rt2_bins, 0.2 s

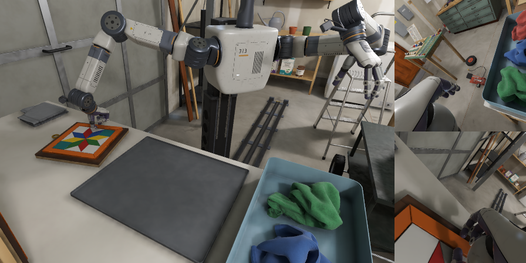R -96 -660 26, -2 -4 -100, -84 54 0, 11, tips 18 29 107, 18 63 108, 7 45 64, -10 43 56, -22 41 51. L 525 113 359, 0 0 -100, -100 0 0, 96, tips 15 12 123, 21 -106 124, 4 -106 125, -13 -107 122, -28 -104 102. Base. Camera 986 -602 608, -79 34 -52, 38 93 3

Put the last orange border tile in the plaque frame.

0 128 128 127 128 128 128 255 128 128 128 128 128 128 128 128 128 128 128 128 128 128 128 128 128 128 128 128 128 0 128 128 128 128 128 128 128 128 128 128 128 128 128 128 128 128 128 128
